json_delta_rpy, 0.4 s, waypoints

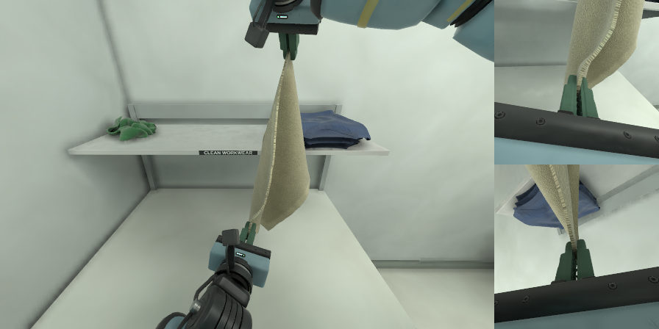R 596 -93 1491, 80 -28 -53, 40 91 12, 4. L 471 -7 1108, 97 -22 -13, -24 -96 -14, 3. Base. Head 0 26. Camera 146 0 1440, 90 0 -44, 0 -100 0

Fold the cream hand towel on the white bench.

{"right": {"position": {"x": 1.8, "y": -20.1, "z": -30.7}, "rotation": {"roll": 7.1, "pitch": 0.6, "yaw": 2.3}, "grip": 0.05}, "left": {"position": {"x": -4.7, "y": 39.3, "z": -7.8}, "rotation": {"roll": 7.0, "pitch": 2.0, "yaw": -2.8}, "grip": 0.00}, "base": {"forward": -0.2, "left": 0.0, "turn_left": 0.0}}
